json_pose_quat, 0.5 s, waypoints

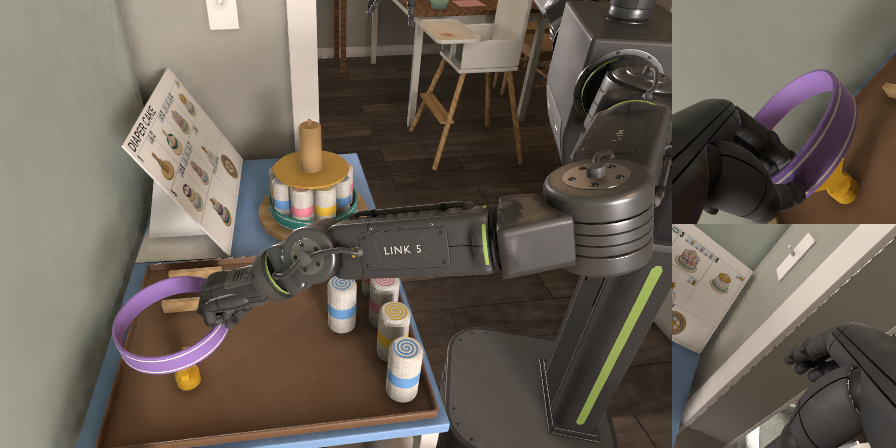R 476 -250 1175, 26 0 -97, 97 0 26, 81, tips 13 -10 103, 18 89 104, 3 89 105, -11 90 102, -24 88 86. L 590 522 944, 26 4 -97, -96 -14 -26, 0, tips 12 -32 104, 20 -43 105, 5 -43 105, -8 -33 50, -18 -33 45. Base. Camera 331 942 1447, 19 -79 -59, -97 -23 0
{"right": {"position": [0.476, -0.250, 1.175], "rotation": [0.091, 0.702, 0.701, 0.091], "gripper": 0.081, "thumb": [0.013, -0.010, 0.103], "index": [0.018, 0.089, 0.104], "middle": [0.003, 0.089, 0.105], "ring": [-0.011, 0.090, 0.102], "little": [-0.024, 0.088, 0.086]}, "left": {"position": [0.590, 0.522, 0.944], "rotation": [0.098, -0.751, 0.648, -0.086], "gripper": 0.000, "thumb": [0.012, -0.032, 0.104], "index": [0.020, -0.043, 0.105], "middle": [0.005, -0.043, 0.105], "ring": [-0.008, -0.033, 0.050], "little": [-0.018, -0.033, 0.045]}, "base": [0.000, 0.000, 0.000]}

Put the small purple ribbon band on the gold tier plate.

{"right": {"rotation": [0.089, 0.702, 0.701, 0.087]}, "left": {"position": [0.589, 0.486, 0.963], "rotation": [0.096, -0.714, 0.687, -0.094], "thumb": [0.014, -0.045, 0.099], "index": [0.018, -0.037, 0.103], "middle": [0.004, -0.037, 0.101], "little": [-0.017, -0.033, 0.044]}}
